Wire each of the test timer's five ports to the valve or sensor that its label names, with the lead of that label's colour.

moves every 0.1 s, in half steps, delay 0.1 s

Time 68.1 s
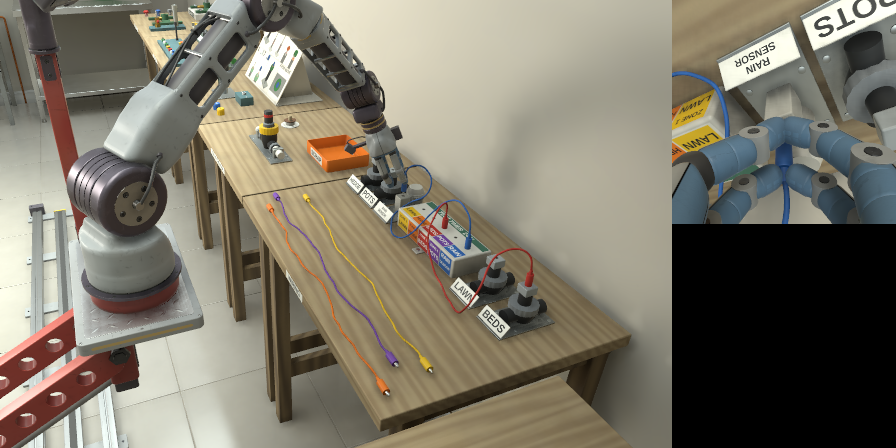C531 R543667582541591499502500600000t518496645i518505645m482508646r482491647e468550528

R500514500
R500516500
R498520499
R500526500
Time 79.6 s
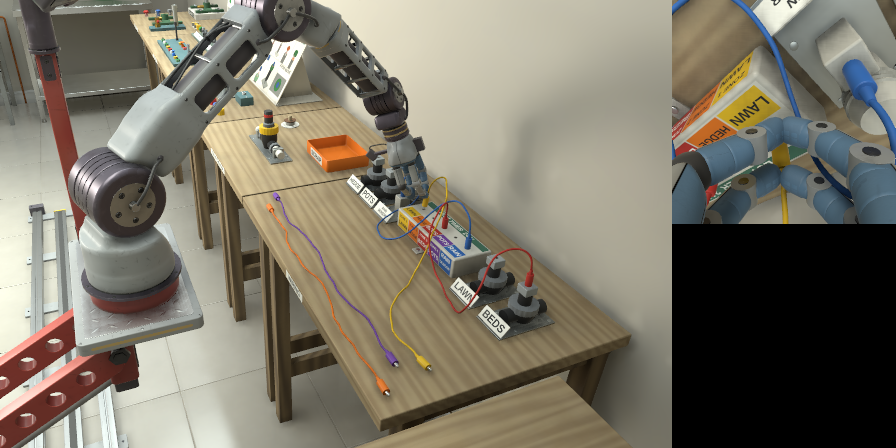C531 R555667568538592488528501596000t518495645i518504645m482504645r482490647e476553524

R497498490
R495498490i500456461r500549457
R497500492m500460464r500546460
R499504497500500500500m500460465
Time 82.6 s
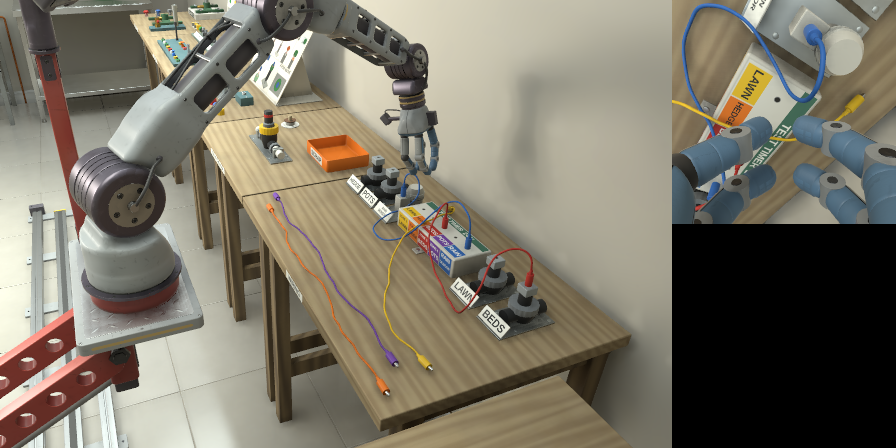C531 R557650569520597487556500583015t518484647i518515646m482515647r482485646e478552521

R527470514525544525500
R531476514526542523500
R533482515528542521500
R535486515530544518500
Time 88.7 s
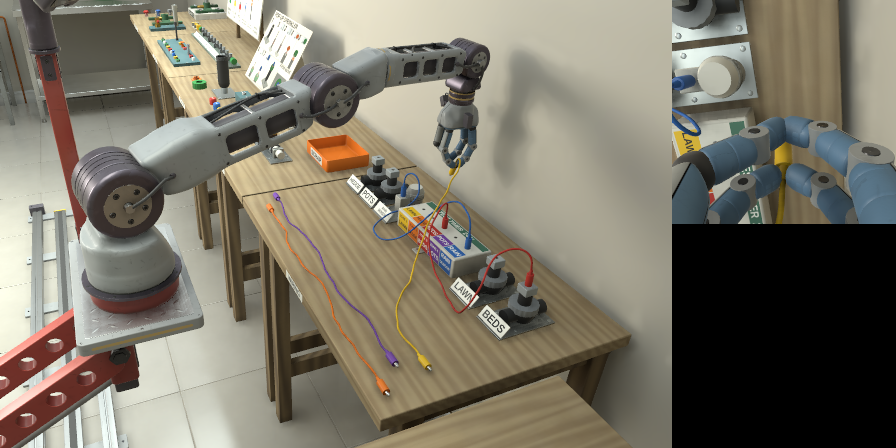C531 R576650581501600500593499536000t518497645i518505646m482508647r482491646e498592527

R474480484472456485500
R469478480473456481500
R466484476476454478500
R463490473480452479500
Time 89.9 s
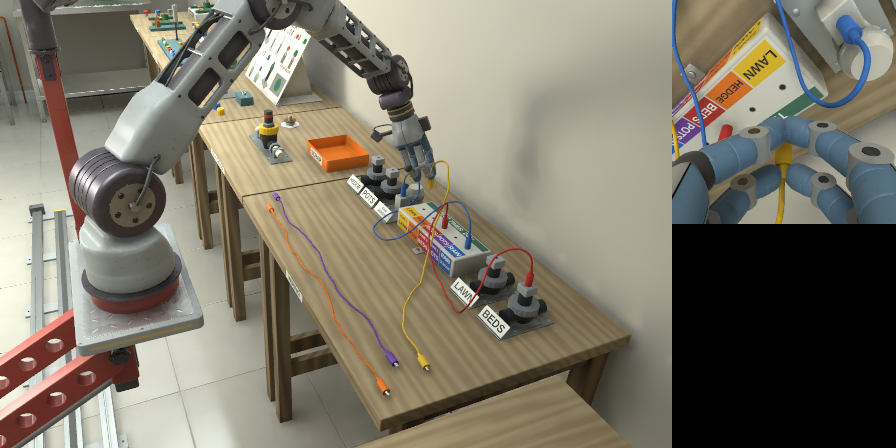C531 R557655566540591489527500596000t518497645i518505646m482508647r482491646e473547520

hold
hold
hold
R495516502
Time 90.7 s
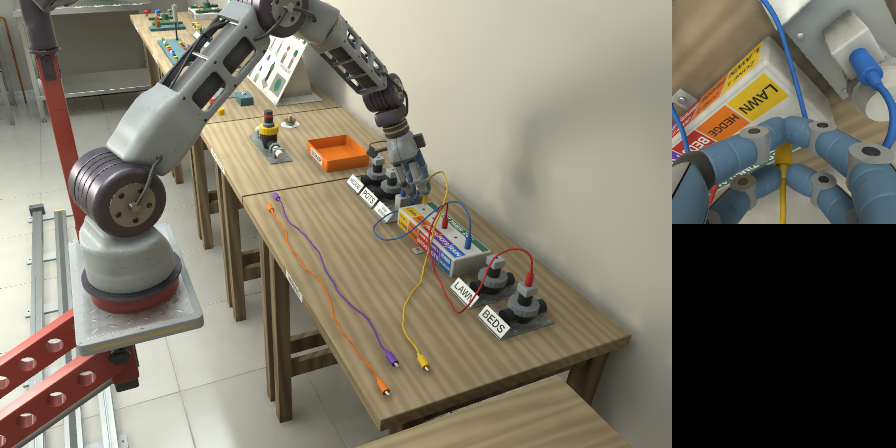C531 R555666566539591489527500596000t518497645i518505646m482508647r482491646e475551523

R499518502
R500514500
R501512498
hold
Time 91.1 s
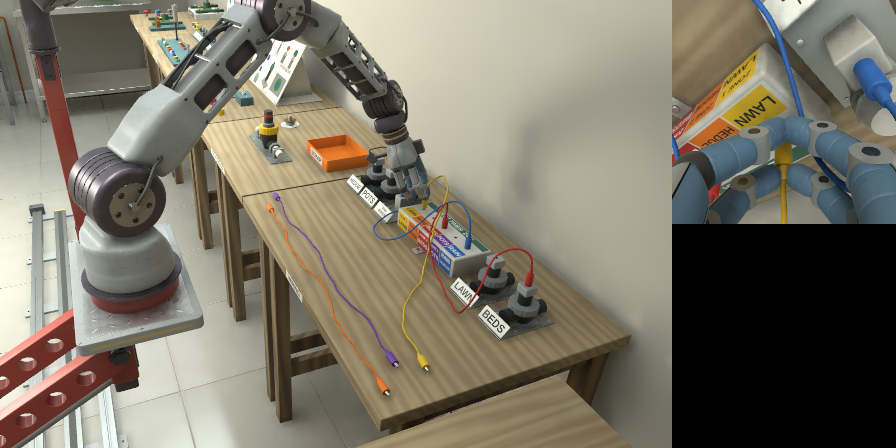C531 R555668567540591489527500596000t518497645i518505646m482508647r482491646e476552524

hold
R498506499
hold
hold
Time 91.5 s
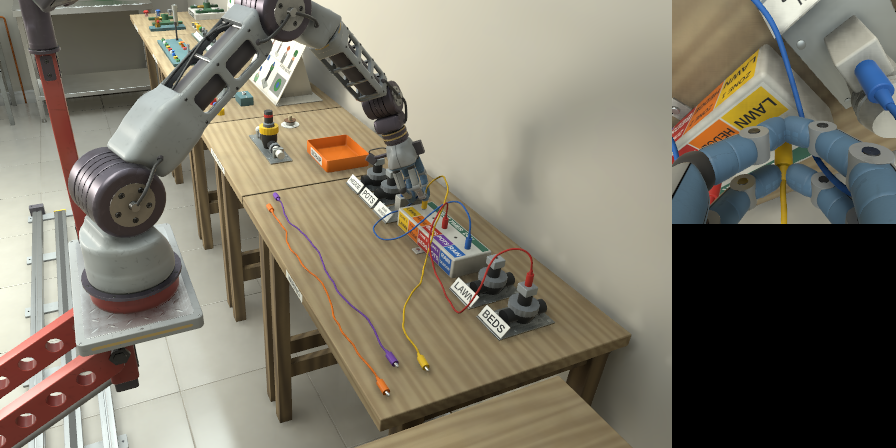C531 R555669567540591489527500596000t518497645i518505646m482508647r482491646e476553524

hold
R500506500502500501500
R501508498
R501516498
R500522500
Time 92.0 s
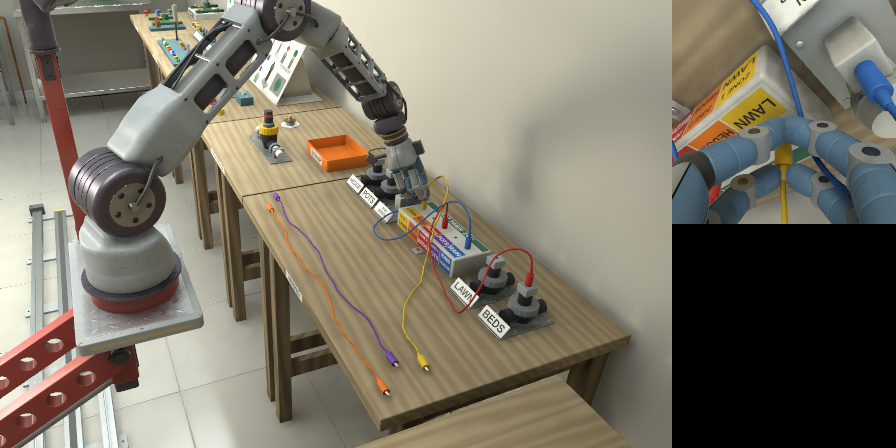C531 R555669567540591489527499596000t518497645i518505646m482508647r482491646e476552524

R498528499
R498526499r500548460
hold
hold
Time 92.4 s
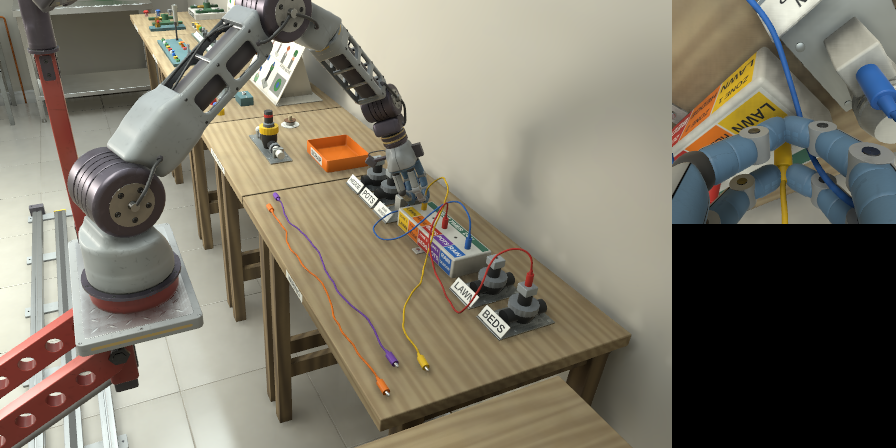C531 R555670567541591489527499596000t518497645i518505646m482508646r482491646e476553524

R501518498
R501512498
R501508498
R501504498
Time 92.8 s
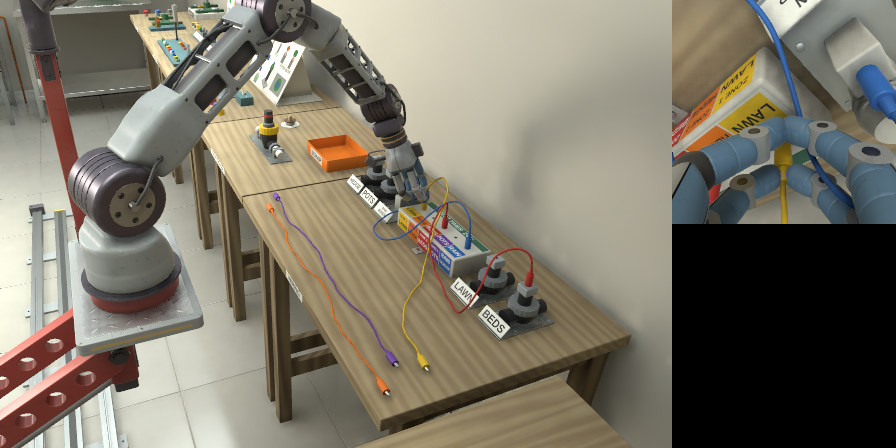C531 R555670567541591489527499596000t518497645i518505646m482508646r482491646e476553524

hold
hold
R500502500t500529479i500457464m500455464r500545465
R500500500499500504500t500514490i500474483m500472482r500528483
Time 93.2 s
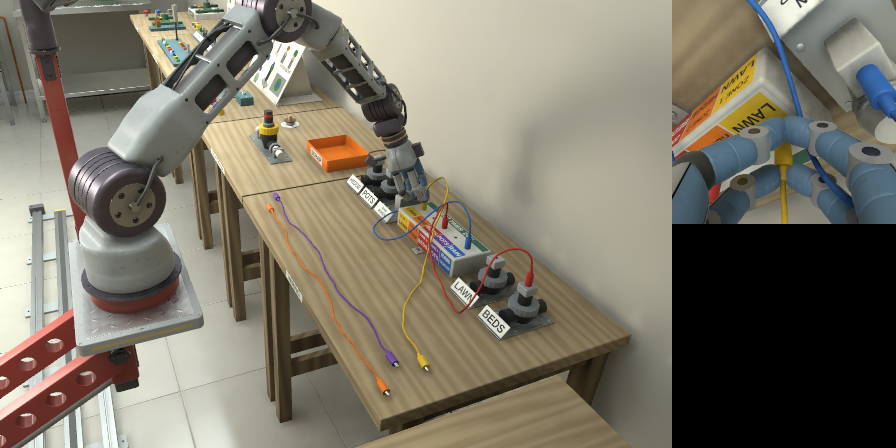C531 R555670567540591489527499596000t518497645i518505646m482508647r482491646e476553524

Rt500495499i500500497m500497497r500504497
R500498500t500495501i500504500m500501500r500500501
R493476502t500493502i500508501m500505500r500496501
R484448502t500492502i500510502m500508500r500492501
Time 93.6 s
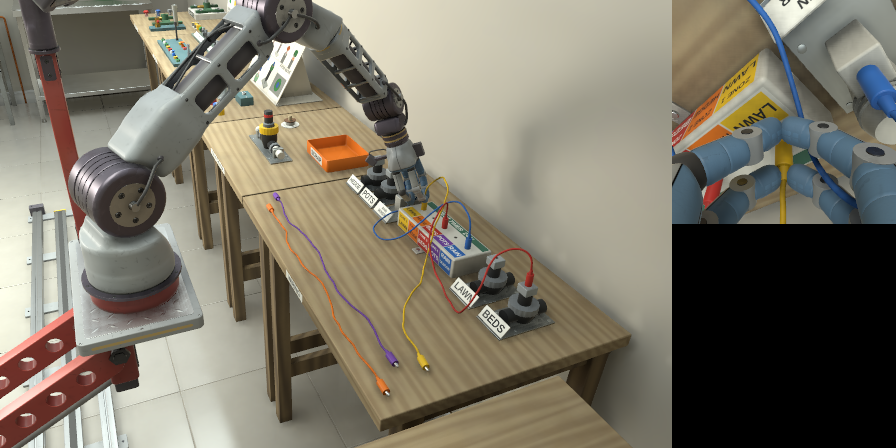C531 R555670567539591489527500596000t518492645i518506645m482509646r482490646e476553524

R463416503501500503500t500491501i500510501m500510500r500490500
R448402495503500510500t500499500i500502500m500502500r500498500
R450404464507500522500t500498500i500502500m500502500r500499500
R463424424510500536500t500496500i500504500m500503500r500497500
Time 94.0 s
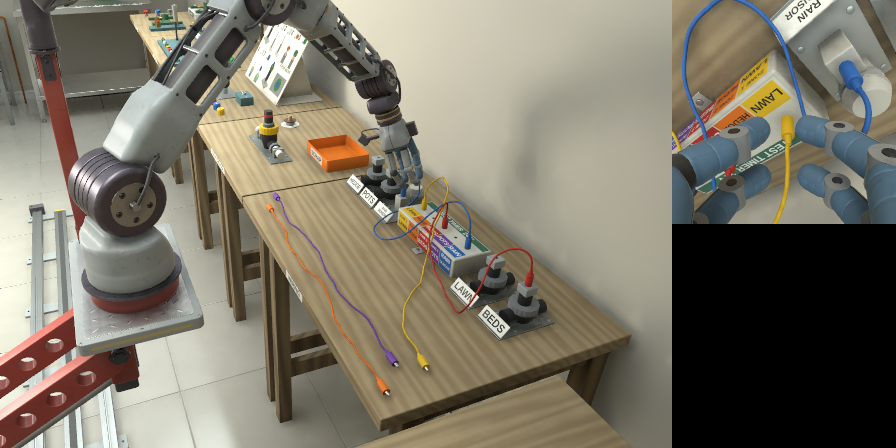C531 R548654567537593490527500596016t518484647i518516646m482517646r482482647e468543519

R482450395512498547500t500493500i500507500m500506500r500495500
R498474383512490552500r500495500
R509492386512478552500
R510494395509468549500
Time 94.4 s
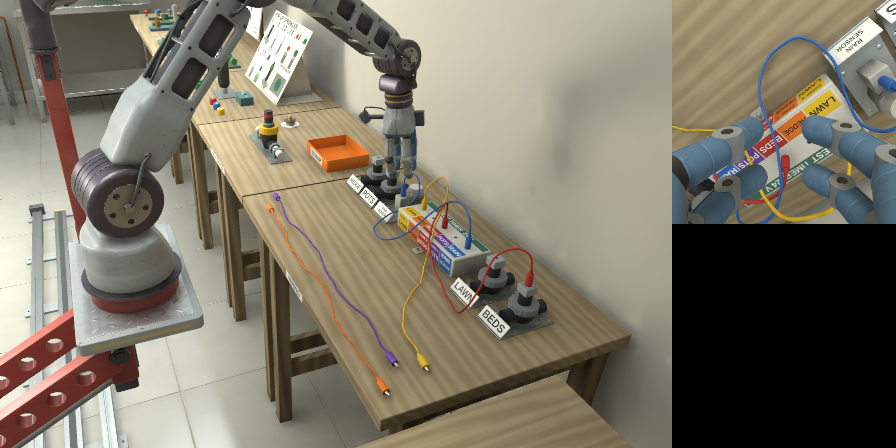C531 R542643548507600497524501597026t518479647i518521646m482521646r482479647e469535504

R512498408505460543500
R510500418501454537500
R510500423498452533500
R511500427496452533500
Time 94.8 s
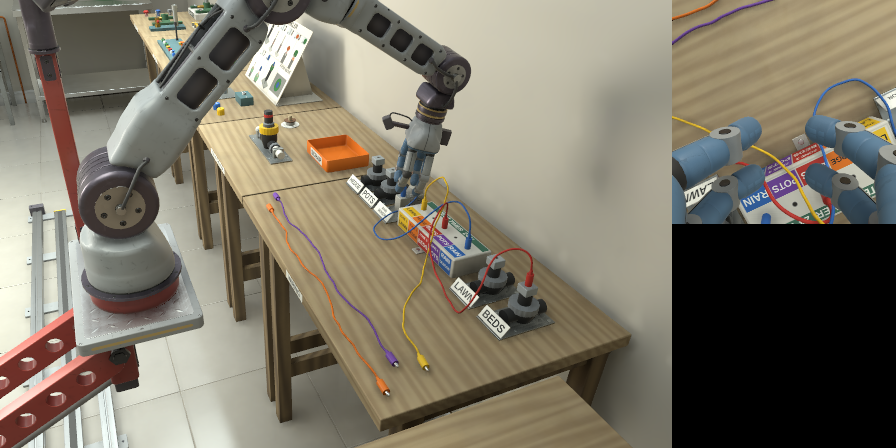C531 R543642528476597499497500600028t518478647i518522646m482522646r482478647e480540495

R511500427492452533500
R509502431490452532500
R509502431487452529500
R509502433485450528500
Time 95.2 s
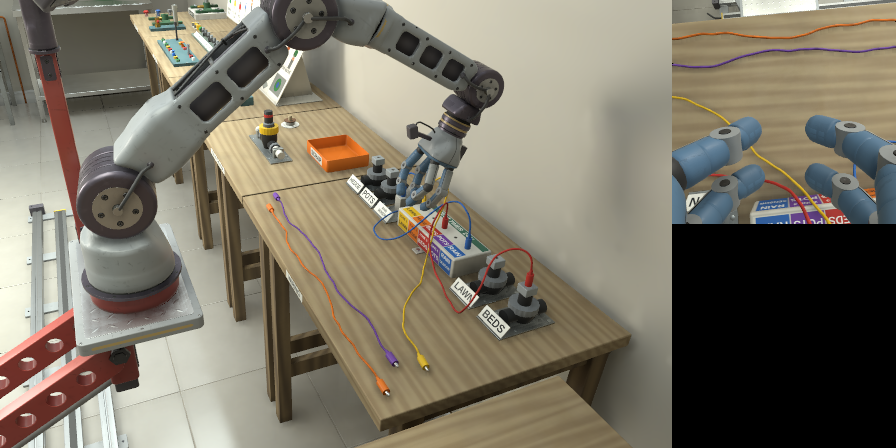C531 R545642512456588483463499593028t518478647i518522646m482522646r482478647e490549494

R511502433481450527500
R510502435479452526500
R507504436476452523500
R507506438474450522500
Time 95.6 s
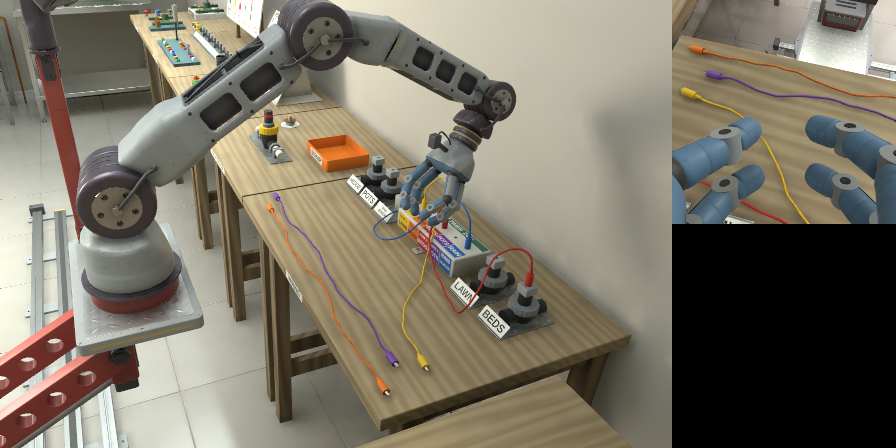C531 R547641497450575457433499574028t518478647i518522646m482522646r482478647e496557496

R505506438473450520500
R503510437472450517500
R501514436472450513500
R498520437473448509500
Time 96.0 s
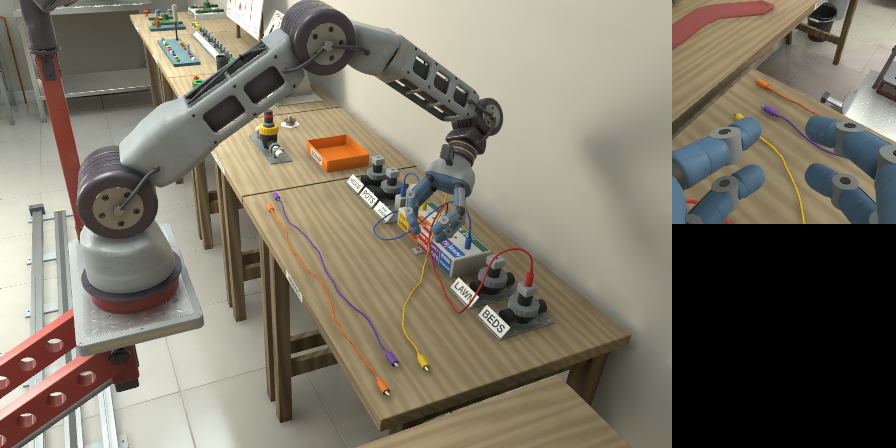C531 R549642483461557428412498547028t518478647i518522646m482522646r482478647e496559499

R495524434479444505500
R492528431482442502500
R490534425490442498500
R489542423496444499500
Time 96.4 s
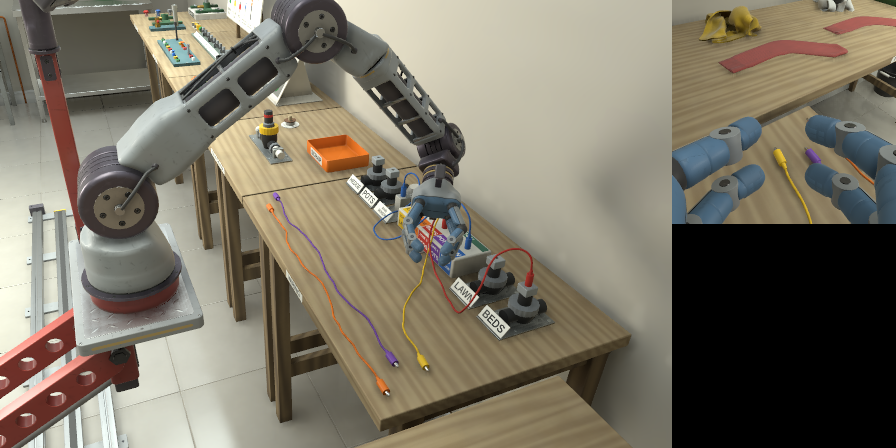C531 R549646468491542410400498509028t518478647i518522646m482522646r482478647e492554499

R486552413498448499500
R485560411500456500500t500502500i500499500m500499500r500502500
R487552422503474499500t500505500i500495500m500495500r500506500
R491536445503488499500t500505500i500492500m500492500
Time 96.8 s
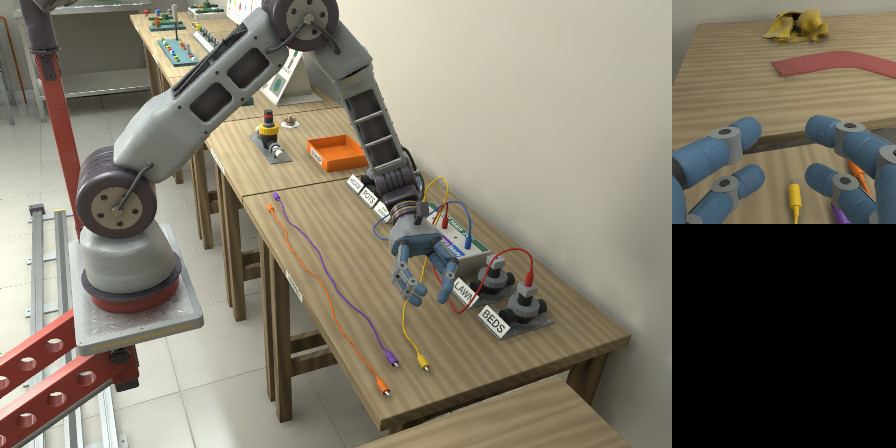C531 R548657450525540412404498472028t518478647i518522646m482522646r482478647e490548492

R496520471t500505500i500495500m500495500r500506500
Rt500505500i500495500m500495500r500506500
Rt500501500i500499500m500499500r500502500
Rt500510496i500485494m500485494r500515494
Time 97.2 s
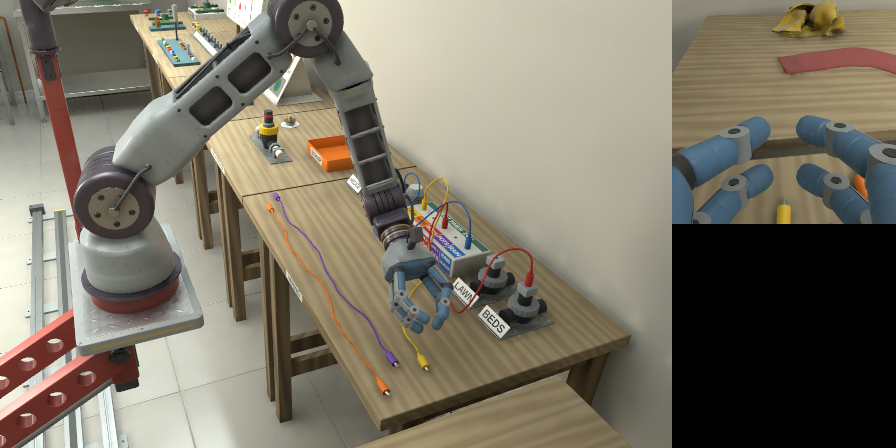C531 R547662443530541414406499467015t518485647i518516646m482516646r482485647e492549487

R499502502t500502500i500499500m500499500r500501500
R499514508501502498500t500505498i500494498m500494498r500507497
R496530516499504497500t500512495i500484493m500484493r500517492
R496550522498504499500t500500501i500500501m500500501r500501500
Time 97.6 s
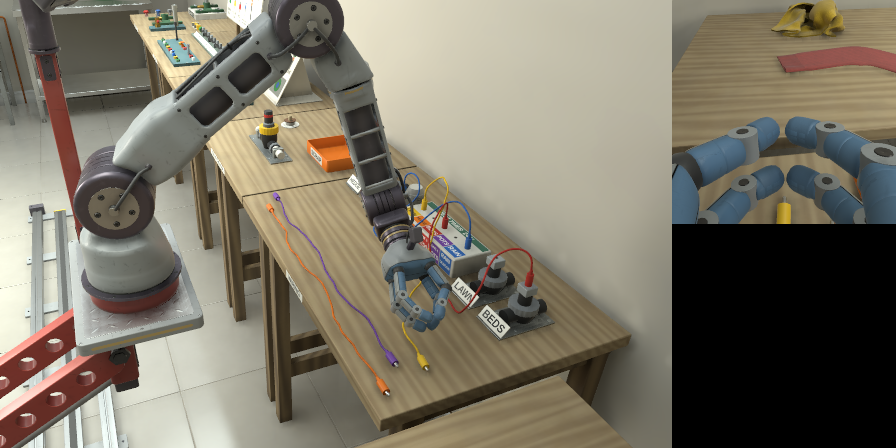C531 R547663444529541414405500468004t518490645i518510645m482510645r482492645e492550488

R495562524500504500500t500495503i500506503m500505503r500493503
R497566520500504500500
R497562514500504500500t500497501
R499550508500502500500
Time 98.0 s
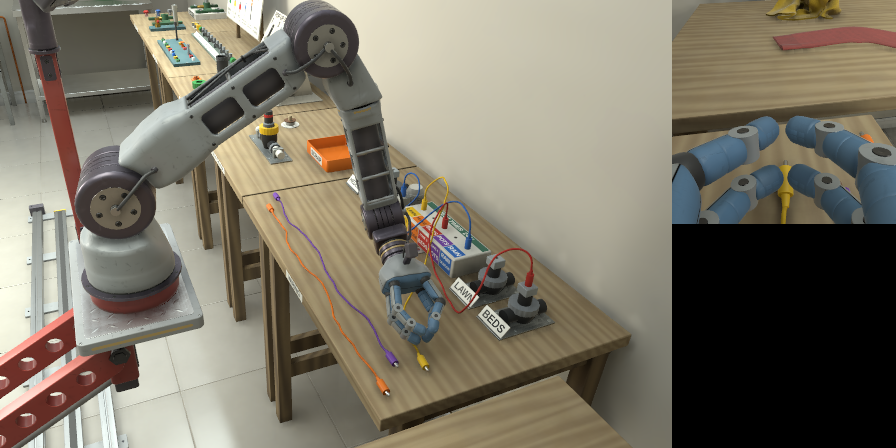C531 R546676448526540412404500471007t518488647i518511646m482511647r482489646e500563494

R501534503
R502518494
R502508488t500502500i500499500m500498500r500502500
R503502486t500505500i500495500m500495500r500505500
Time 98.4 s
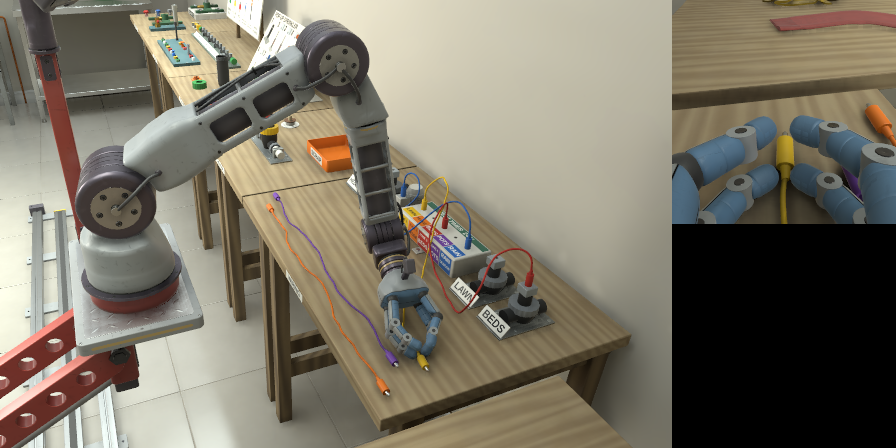C531 R546683448526540412404500472008t518488647i518512646m482512647r482488647e503567494

R502500488t500505500
R504500491t500505500i500495500m500499500r500501500
R503502493t500504500i500495500r500500499
Rt500508496i500488494m500485493r500514493
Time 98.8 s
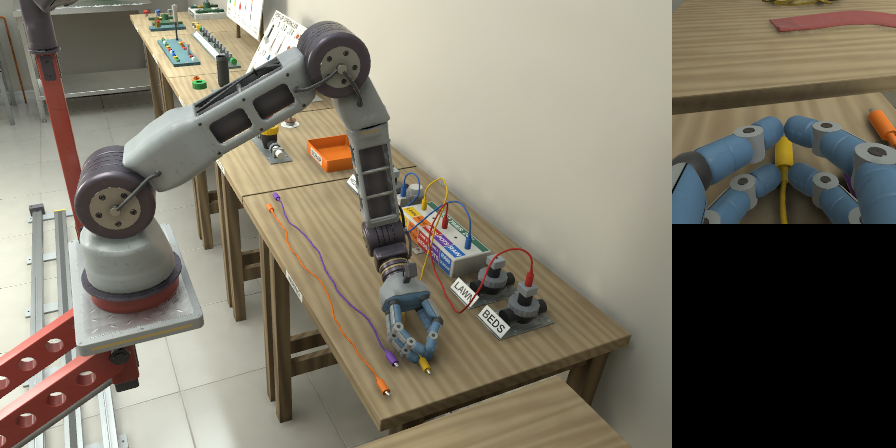C531 R546683446526541412404500472000t518493647i518508647m482510647r482490647e503567493

Rt500520488i500471482m500468481r500532482
Rt500516491i500477486m500473486r500526487
Rt500526483i500464474m500460473r500539474
Rt500533474i500455460m500451458r500548459
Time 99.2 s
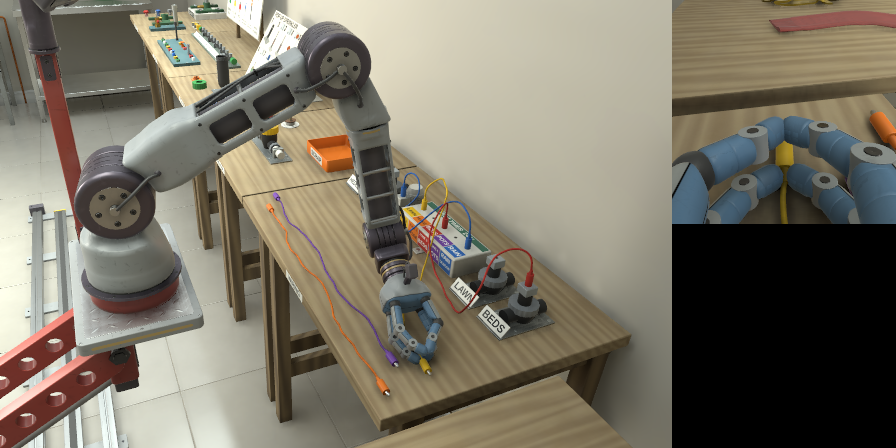C531 R546683446526540412404500472000t518495646i518505646m482509647r482492646e503567493

hold
Rt500533475
Rt500532476
R500500500
R501480503
R504454506
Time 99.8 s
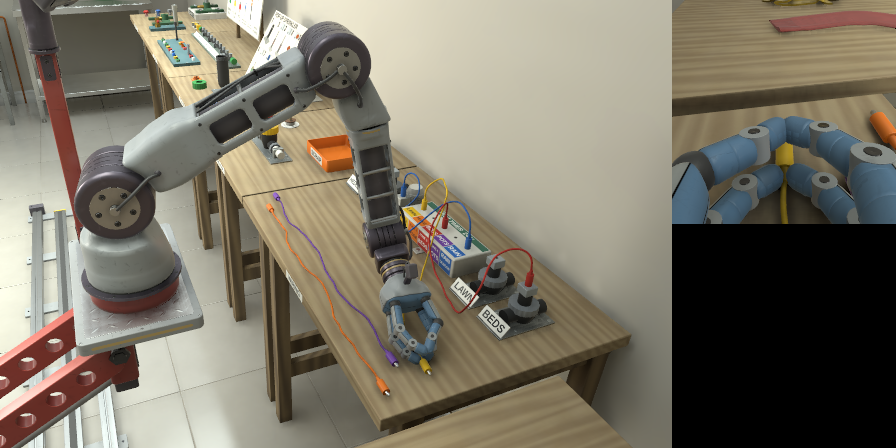C531 R546683446526540412404500472000t518497645i518505646m482508647r482492646e503567493

R514424514510506502500
R522406521522514504500
R526404521534522507500
R527418519542528508500
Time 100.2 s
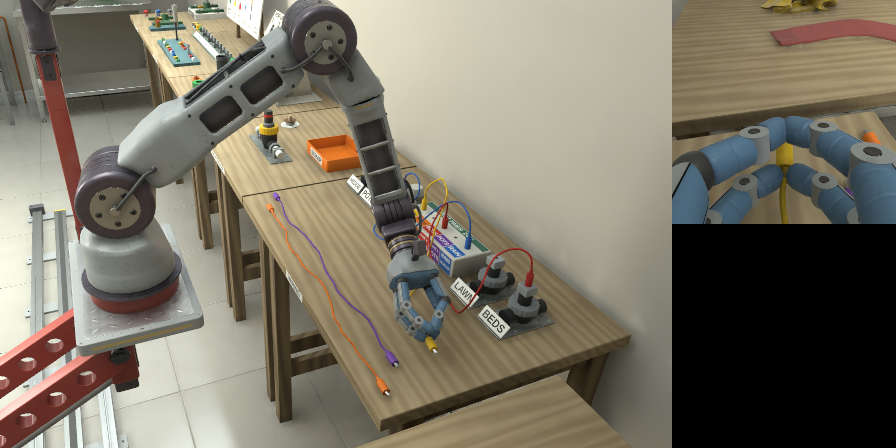C531 R549669448521547414403501476000t518497645i518505646m482508647r482492646e495554490

R527430519547530507500
R526436521548528503500
R527442523547528501500
R530446529546530498500
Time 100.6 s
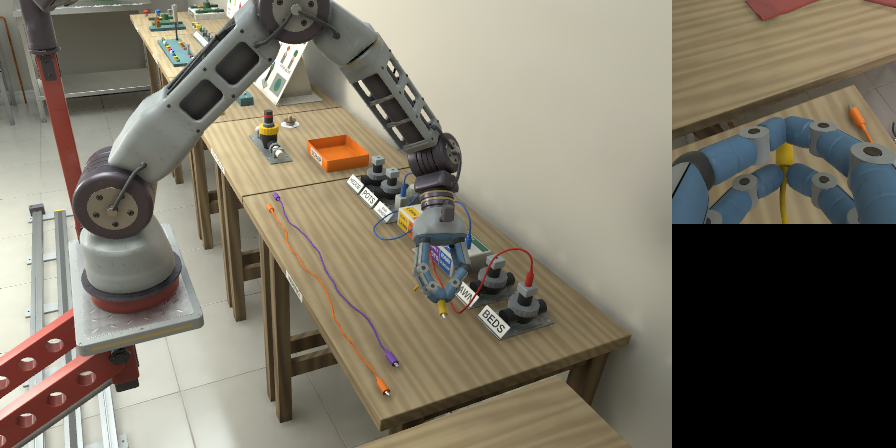C531 R554654453502573431400500497000t518497645i518505646m482508647r482492647e486542482

R532454534547530494500
R533460536548530493500
R536470541547528490500
R539480545545528489500
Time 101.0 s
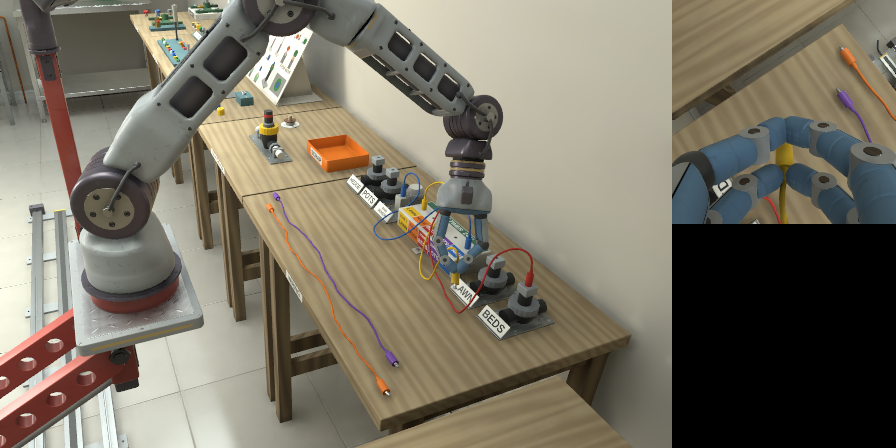C531 R560644461493591460402501519000t518497645i518505646m482508647r482492647e483539476

R538486547546530486500
R539494549545530483500
R538496551544530480500
R538500553542530480500
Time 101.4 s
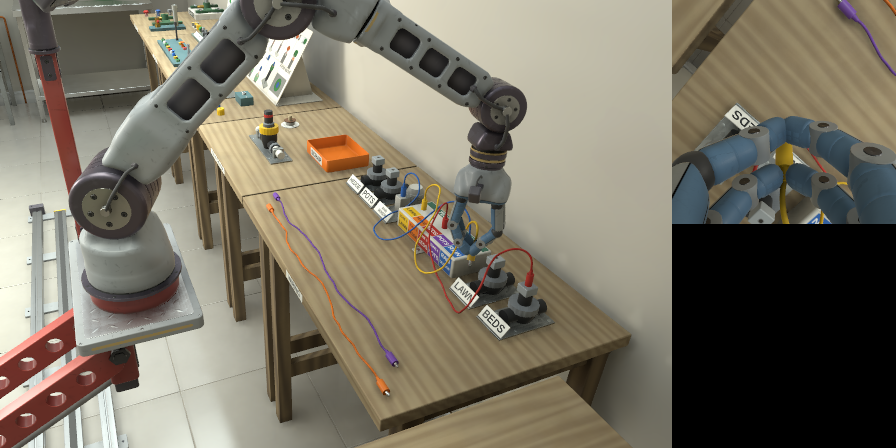C531 R568641472498600493408501539000t518497645i518505646m482508647r482492647e484539471

R539502556541530477500
R542508559540530475500
R548518565533526476500
R554532572525520480500
